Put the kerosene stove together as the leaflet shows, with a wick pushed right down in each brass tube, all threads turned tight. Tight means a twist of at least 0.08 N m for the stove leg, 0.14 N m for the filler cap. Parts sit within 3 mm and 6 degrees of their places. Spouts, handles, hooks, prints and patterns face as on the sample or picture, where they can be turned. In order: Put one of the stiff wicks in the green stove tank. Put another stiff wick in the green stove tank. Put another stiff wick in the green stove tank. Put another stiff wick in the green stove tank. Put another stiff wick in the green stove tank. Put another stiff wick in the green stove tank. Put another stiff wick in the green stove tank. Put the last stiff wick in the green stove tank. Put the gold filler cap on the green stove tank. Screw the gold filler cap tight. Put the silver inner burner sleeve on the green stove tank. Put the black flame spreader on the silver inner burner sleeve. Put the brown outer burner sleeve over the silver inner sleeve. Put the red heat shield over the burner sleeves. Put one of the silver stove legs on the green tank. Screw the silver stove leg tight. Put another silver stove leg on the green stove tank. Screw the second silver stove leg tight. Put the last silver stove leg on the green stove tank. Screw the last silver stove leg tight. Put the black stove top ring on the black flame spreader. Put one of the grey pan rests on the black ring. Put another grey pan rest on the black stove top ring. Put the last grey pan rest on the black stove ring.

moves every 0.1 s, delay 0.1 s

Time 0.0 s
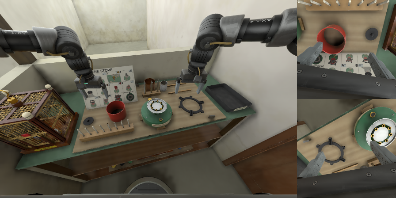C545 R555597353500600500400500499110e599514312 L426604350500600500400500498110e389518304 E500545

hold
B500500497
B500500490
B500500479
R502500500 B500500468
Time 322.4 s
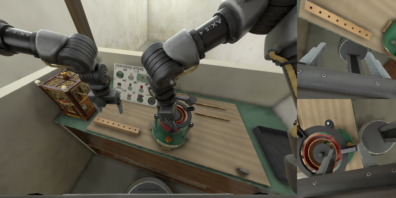C545 R534599309534594491473500404053e564499309 L454605325500600500600500494097e399513307 E500545

R552509510503503507500
R562516510504503508500
R567521508505503509500
R567525503505503509500e583522486
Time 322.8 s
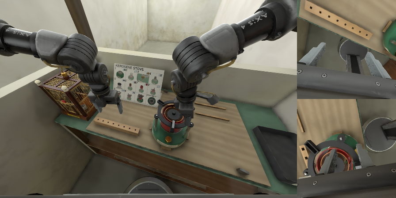C546 R552603312526596493470501405032e591503308 L454605325500600500600500494097e399513306 E500545

R565530498505504509500e582527480
R561534492504504509500
R559537486504504509500
R557538480504503509500
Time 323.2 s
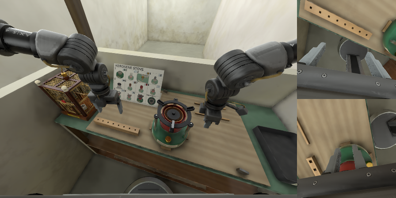C545 R579616311511599498465502406028e622516299 L454605325500600500600500494097e399513306 E500545

R556538474504504509500e580558443
R553537469504504509500e574563430
R550537464504504509500
R546537460504503509500
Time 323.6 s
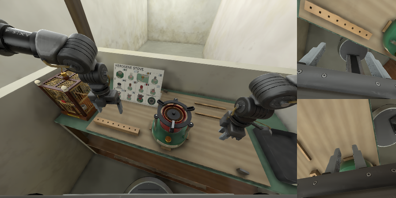C546 R598629302500600502461502408028e651539273 L453605325500600500600500494097e399513306 E500545

R541537457503503509500
R536536455503503508500e521563396 Le500501500
R533533456503504507500e507546403
R530527461502503505500e499522419
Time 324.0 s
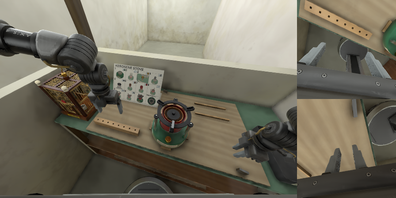C545 R613643286488599506457501410028e662562236 L453605325500600500600500494097e399513306 E500545

R524521469502502504500e495509437
R516515478501501503500
R510510486501501502500
R506506492
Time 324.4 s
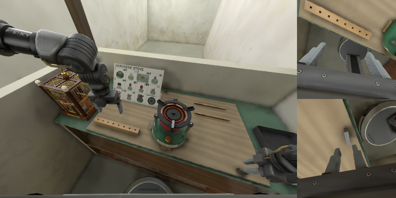C545 R622651275483598509454500411028e660565217 L453605325500600500600500494097e399513306 E500545

hold
hold
hold
hold
hold
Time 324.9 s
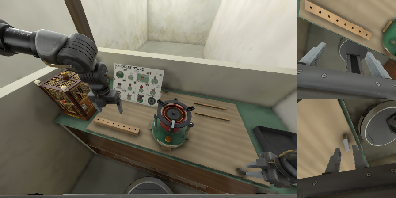C545 R623652273482598509454500411028e660565215 L453605325500600500600500494097e399513306 E500545

R500505500
R499510500500501501500
R499516500
R500518500
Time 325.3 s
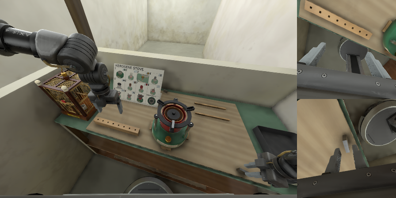C545 R623655273481598509453500412028e660565216 L453605325500600500600500494097e399513306 E500545

R500516500
R500511500500500500472
hold
R500502500
